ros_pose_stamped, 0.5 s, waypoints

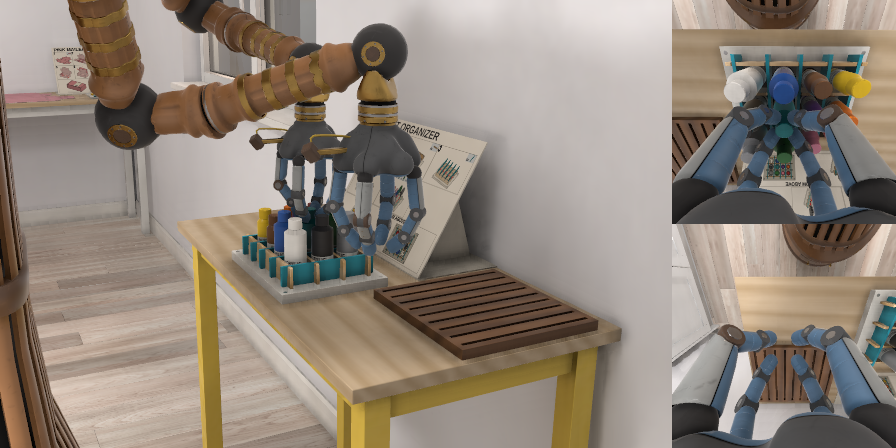R 496 -250 998, -1 0 -100, 66 76 0, 37, tips 0 -28 179, 28 0 179, 0 28 179, -28 0 179. L 512 100 954, -2 0 -100, -76 65 1, 22, tips 0 21 178, 20 1 179, 0 -21 179, -21 0 179. Base. Camera 20 -1302 1351, 35 90 -27, 93 -36 0
right_pose: {position: {x: 0.4965, y: -0.2496, z: 0.9976}, orientation: {x: -0.350, y: -0.937, z: 0.000, w: 0.004}}
right_gripper: {position: 0.0370}
right_thumb: {thumb_x: 0.0000, thumb_y: -0.0281, thumb_z: 0.1786}
right_index: {index_x: 0.0282, index_y: 0.0000, index_z: 0.1790}
right_middle: {middle_x: 0.0003, middle_y: 0.0285, middle_z: 0.1788}
right_ring: {ring_x: -0.0279, ring_y: 0.0004, ring_z: 0.1792}
left_pose: {position: {x: 0.5121, y: 0.0996, z: 0.9542}, orientation: {x: 0.417, y: -0.909, z: -0.004, w: 0.007}}
left_gripper: {position: 0.0219}
left_thumb: {thumb_x: 0.0000, thumb_y: 0.0209, thumb_z: 0.1785}
left_index: {index_x: 0.0202, index_y: 0.0010, index_z: 0.1790}
left_middle: {middle_x: 0.0001, middle_y: -0.0205, middle_z: 0.1786}
left_ring: {ring_x: -0.0211, ring_y: 0.0000, ring_z: 0.1786}
base: {forward: 0.0000, left: 0.0000, turn_left: 0.000}

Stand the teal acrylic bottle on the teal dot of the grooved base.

right_pose: {position: {x: 0.4969, y: -0.2496, z: 0.9974}, orientation: {x: -0.350, y: -0.937, z: 0.000, w: 0.004}}
right_gripper: {position: 0.0371}
right_thumb: {thumb_x: 0.0000, thumb_y: -0.0287, thumb_z: 0.1788}
right_index: {index_x: 0.0284, index_y: 0.0000, index_z: 0.1791}
right_middle: {middle_x: 0.0003, middle_y: 0.0286, middle_z: 0.1788}
right_ring: {ring_x: -0.0278, ring_y: 0.0005, ring_z: 0.1792}
left_pose: {position: {x: 0.5109, y: 0.1030, z: 0.9723}, orientation: {x: 0.417, y: -0.909, z: -0.004, w: 0.007}}
left_gripper: {position: 0.0412}
left_thumb: {thumb_x: 0.0000, thumb_y: 0.0316, thumb_z: 0.1787}
left_index: {index_x: 0.0318, index_y: -0.0001, index_z: 0.1782}
left_middle: {middle_x: 0.0000, middle_y: -0.0314, middle_z: 0.1787}
left_ring: {ring_x: -0.0316, ring_y: -0.0001, ring_z: 0.1783}
base: {forward: 0.0001, left: 0.0000, turn_left: 0.000}
